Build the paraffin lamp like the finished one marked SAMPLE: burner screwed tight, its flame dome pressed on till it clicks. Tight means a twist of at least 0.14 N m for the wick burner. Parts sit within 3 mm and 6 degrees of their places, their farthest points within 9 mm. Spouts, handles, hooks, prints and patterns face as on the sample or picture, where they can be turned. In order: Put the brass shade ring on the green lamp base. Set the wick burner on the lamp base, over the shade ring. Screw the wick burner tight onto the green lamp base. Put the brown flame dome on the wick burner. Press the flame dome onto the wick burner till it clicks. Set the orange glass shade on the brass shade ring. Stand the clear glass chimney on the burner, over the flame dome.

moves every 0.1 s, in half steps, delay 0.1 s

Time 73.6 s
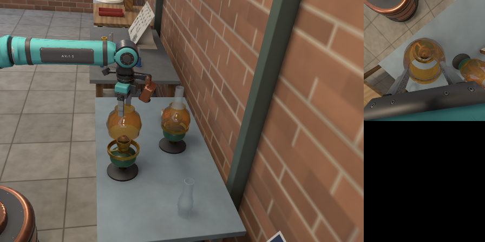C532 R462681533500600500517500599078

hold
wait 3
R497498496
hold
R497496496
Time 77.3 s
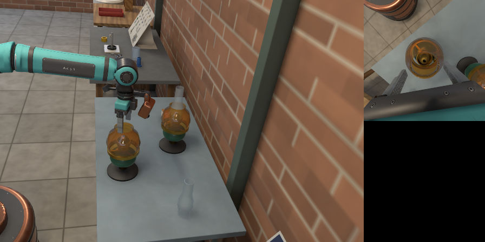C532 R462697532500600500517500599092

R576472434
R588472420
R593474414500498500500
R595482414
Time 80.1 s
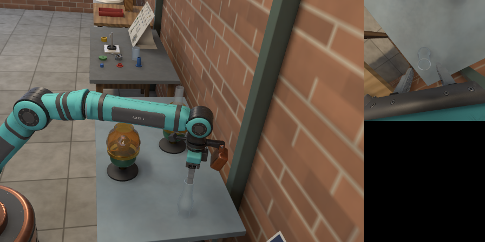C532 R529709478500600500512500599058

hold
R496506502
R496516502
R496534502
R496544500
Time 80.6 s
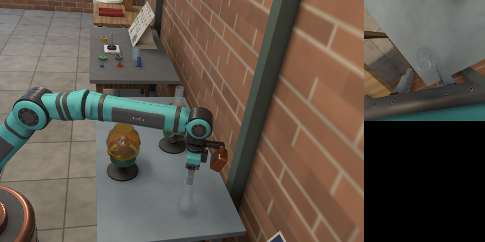C532 R529711478500600500512500599058

R496544500
R498532500
R498518502
R498508502
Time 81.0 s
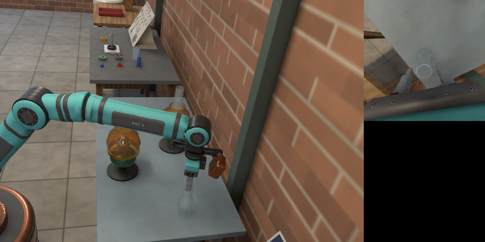C532 R529719478500600501512500599058

hold
hold
R498496500498500498475
hold
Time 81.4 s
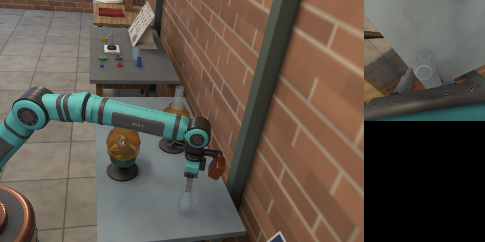C532 R529720478500600500512500599058

hold
R498498502500500500500
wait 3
R496484502
R496472502
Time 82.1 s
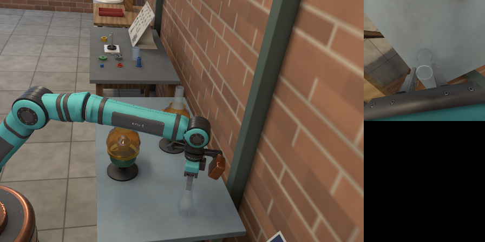C532 R529720478500600500512500599038

R491458507
R482452514
R467436530
R451418544500498500500
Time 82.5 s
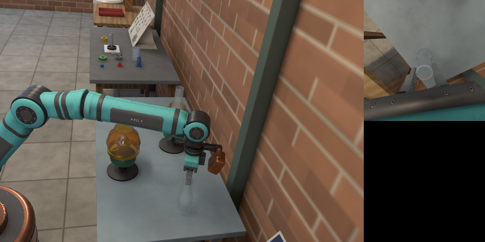C532 R527713480500600500512500599038

R438402556
R430398558
R428396560
R426396562
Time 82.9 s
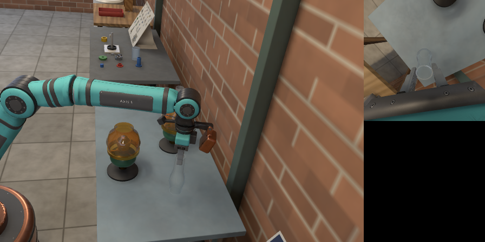C532 R517697489500600500511500599038

R426396562
R426396560500498500500
R424398561
R424400560
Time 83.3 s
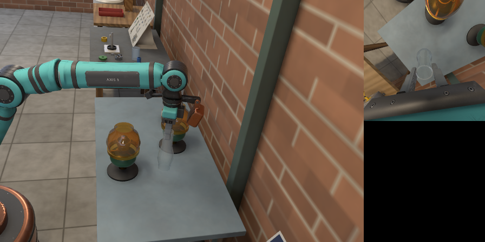C532 R504679500500600500510500599038

R422402562
R420402562
R414410563
R408420565
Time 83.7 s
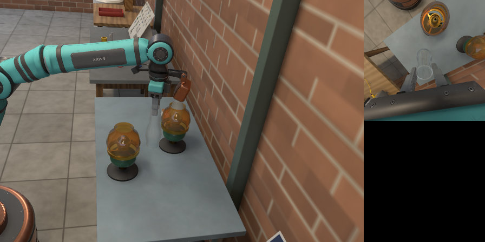C532 R490662511500600500510500600038

R401442572502498500500
R397464577
R399494576
R410514571
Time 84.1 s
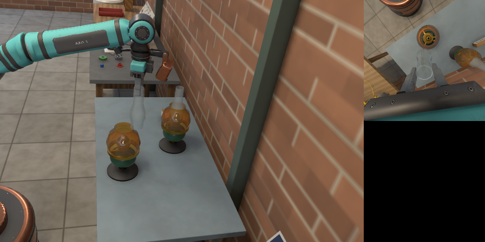C532 R473653523500600500509500600038

R434526552
R461526534500498500500
R481516514
R492506505
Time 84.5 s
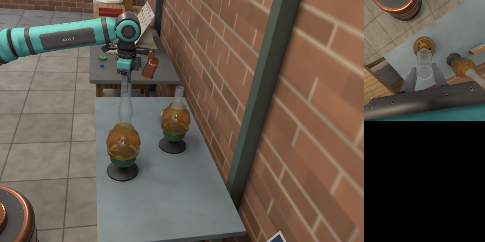C532 R462657532500600500509500600038

hold
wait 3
R498496498
R498498496
hold
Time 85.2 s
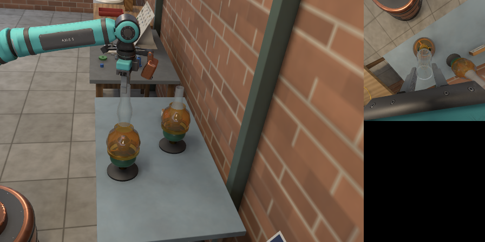C532 R462658533500600500508500600038

hold
hold
R498508500
R498524500
R498546500
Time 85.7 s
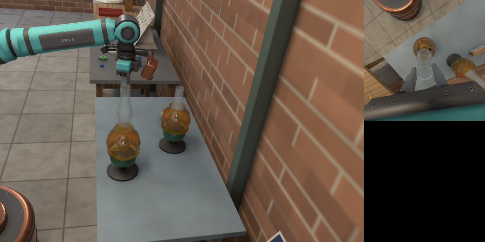C532 R462658532500600500508500600038

R498564500
R498572500
R498572500
R498558500
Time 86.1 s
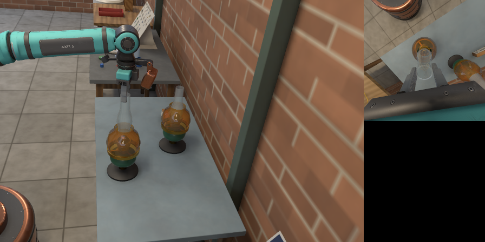C532 R462669532500600500508500600038

R498544500
R498532500
R498526498
R498520498
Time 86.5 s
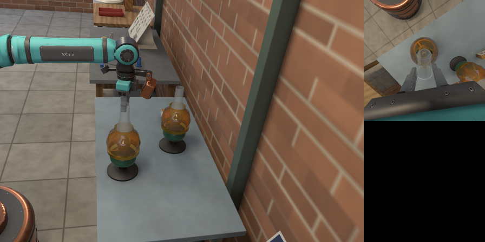C532 R462678532500600500508500600038

R498514498
R498508500
R498504500
hold
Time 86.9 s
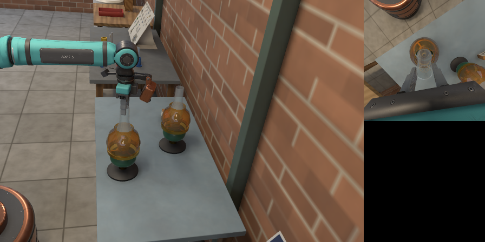C532 R462681532500600500508500600038

hold
R498498500
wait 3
R498498500500500500515
hold
hold
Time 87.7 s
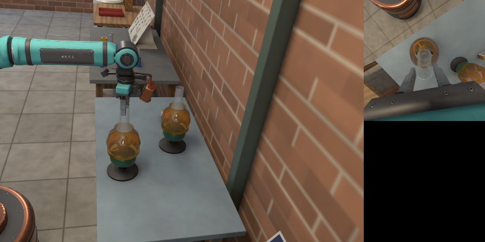C532 R462681532500600500508500600053

hold
R498494498
R498486498
R498468500
R496444500
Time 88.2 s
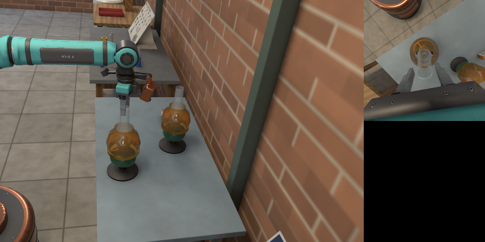C532 R462680532500600500508500600053

R488426501
R474424502
R454436504500500500540
R434452505500500500540
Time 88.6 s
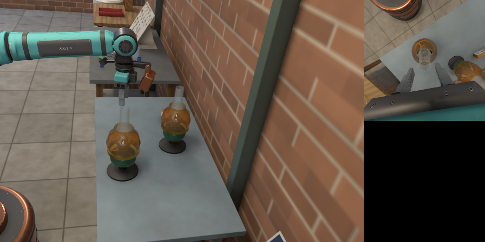C532 R459668533500600500508500600056

R428466504500500500540
R438478503500500500521
R458488503
hold
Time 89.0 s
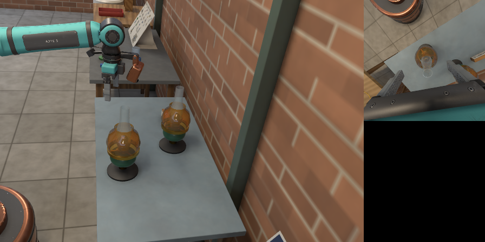C532 R448663533501600500508500600110

hold
hold
hold
hold
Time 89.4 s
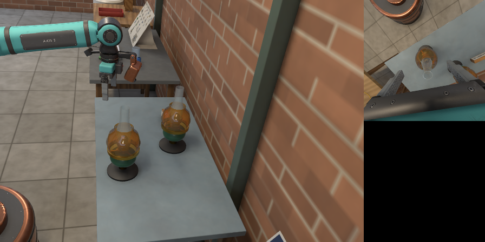C532 R447663534500600500508500600110

hold
hold
hold
hold
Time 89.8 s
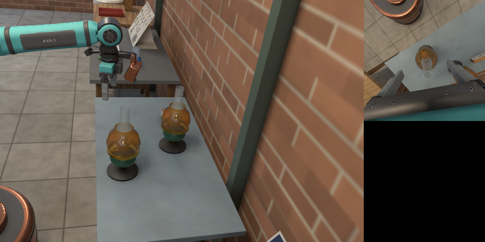C532 R447663534500600500508500600110

hold
hold
hold
hold
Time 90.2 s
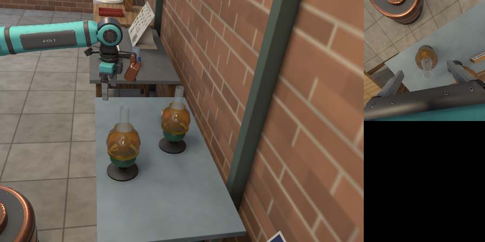C532 R447663534500600500508500600110

done
